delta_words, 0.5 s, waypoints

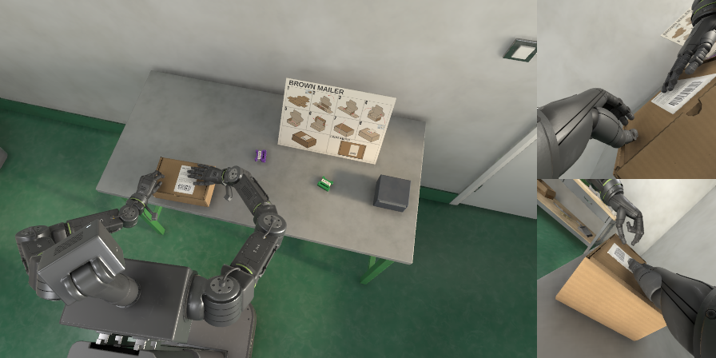R -280 1414 623, -28 96 10, -90 -30 31, 25, tips 46 87 62, 22 120 82, 4 129 85, -15 122 82, -34 103 72. L -459 1361 616, 21 77 61, -25 64 -72, 14, tips 13 -27 104, 20 -53 106, 5 -53 105, -8 -34 55, -18 -32 50. Base. Camera 2237, -2 91 41, 100 3 0

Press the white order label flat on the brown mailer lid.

R left 20 down 4 away 10 tipnear 1 tipright 1 close 3i500500499m500494507r500499501l500500500 L down 4 away 1 open 2t500503501i500500500m500500500r500500500l500500499 B500500500
